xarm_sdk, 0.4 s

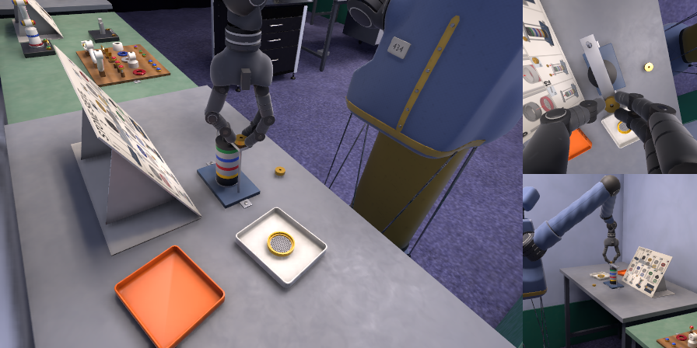R 683 -17 1000, -1 0 -100, -92 39 1, 14, tips 0 -19 176, 15 17 178, -15 18 178. Base. Camera 968 431 1347, -47 -60 -65, -82 56 8
arm.set_servo_cartesian([682.7, -16.5, 999.6, 179.5, -0.4, -113.1])
arm.set_gripper_position(77)
arm.move_thumb(0.0, -18.6, 175.8)
arm.move_index(15.2, 16.9, 177.9)
arm.move_middle(-15.2, 18.5, 178.0)
base.move(0.0, 0.0, 0.0)

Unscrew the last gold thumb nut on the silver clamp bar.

arm.set_servo_cartesian([683.8, -13.0, 1001.4, 179.7, 0.5, -67.0])
arm.set_gripper_position(2)
arm.move_thumb(0.0, -3.0, 169.0)
arm.move_index(15.2, 3.9, 172.8)
arm.move_middle(-15.2, 5.7, 173.6)
